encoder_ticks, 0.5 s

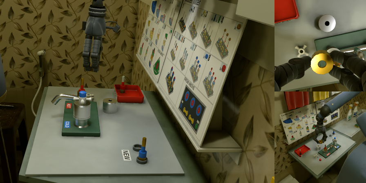R joints 143 8 -116 120 -47 37 -66, 529 113 179, -1 0 -100, 1 -100 0, 30, tips 0 -26 176, 15 27 177, -15 26 177. Torso joints 506. Camera 816 -1072 510, -9 94 -33, 99 13 10
3674,2137,727,3417,1511,2469,1294,30,0,-26,176,15,27,177,-15,26,177,506

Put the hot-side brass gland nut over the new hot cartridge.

3730,2168,670,3494,1579,2451,668,16,0,-4,167,15,9,171,-15,8,171,506
